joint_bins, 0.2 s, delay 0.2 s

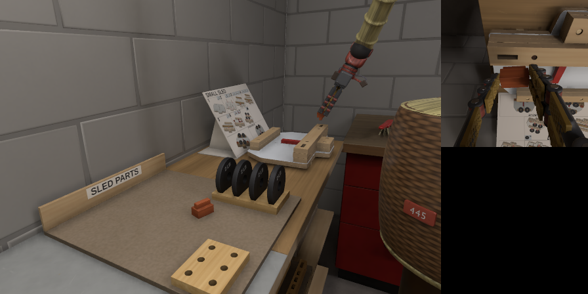R joints 114 40 31 65 39 41 -98, -166 -717 161, 31 -31 -90, 71 71 0, 49. Torso joints 424. Base. Camera 707 321 390, -32 -90 -29, -94 34 -3

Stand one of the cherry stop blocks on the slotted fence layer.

129 127 130 128 133 126 125 76 128 128 128 128
